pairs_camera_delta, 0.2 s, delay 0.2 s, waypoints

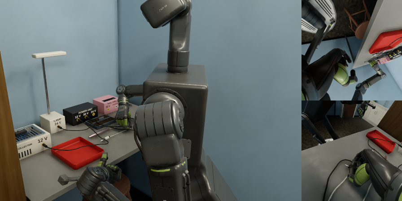R -118 157 1382, 27 93 25, -23 31 -92, 0, tips 18 35 106, 19 54 108, 7 45 63, -10 43 55, -22 42 51. L -159 224 933, 7 -51 86, -13 -86 -50, 14, tips 17 -27 106, 17 -67 107, 7 -44 74, -10 -41 66, -22 -39 59. Base. Camera 624, 2 -94 -33

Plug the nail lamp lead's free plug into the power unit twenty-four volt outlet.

R: position x=+2 y=-18 z=-1 rotation rx=-0.1 ry=+0.0 rz=+0.0 grip=-1 thumb thumb_x=+3 thumb_y=+23 thumb_z=-15 index index_x=+5 index_y=-21 index_z=-15 middle middle_x=+0 middle_y=+0 middle_z=+0 ring ring_x=+0 ring_y=+0 ring_z=+0 little little_x=+1 little_y=-1 little_z=+1 | L: position x=+0 y=+0 z=+0 grip=+1 thumb thumb_x=+0 thumb_y=+1 thumb_z=+0 index index_x=+0 index_y=+0 index_z=+0 middle middle_x=+0 middle_y=+0 middle_z=+0 ring ring_x=+0 ring_y=+0 ring_z=+0 little little_x=+0 little_y=+0 little_z=+0 | base forward=+0 left=+0 turn_left=+0.0
